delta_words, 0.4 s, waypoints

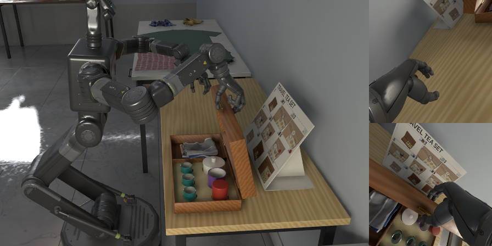R 150 590 1287, -21 98 -2, 97 21 7, 46, tips 15 16 125, 24 77 126, 6 77 125, -10 40 66, -21 39 59. L 70 757 1864, 0 100 0, -93 0 37, 45, tips 15 -17 125, 24 -77 125, 6 -77 126, -10 -40 66, -21 -39 60. Base. Camera 870, 0 45 89, 100 1 0

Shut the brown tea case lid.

R left 23 down 4 near 2 tipright 4 open 1t500499500i500500499m500501500r500500500l500500501 L right 0 tipaway 0 close 1t500500500i500500500m500500500r500500499l500500500 B500500500
